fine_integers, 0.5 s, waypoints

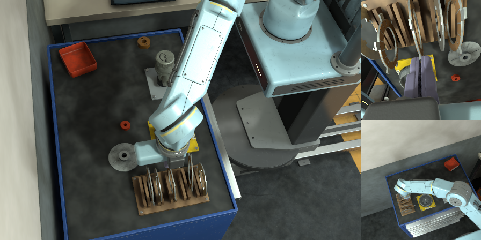R 527 425 101, 0 0 -100, 100 0 0, 2. Camera 653 800 935, -18 -49 -85, -97 23 7
52676,42494,10109,22140,22227,30,158

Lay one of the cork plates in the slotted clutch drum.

52609,42233,11659,22148,22261,98,0
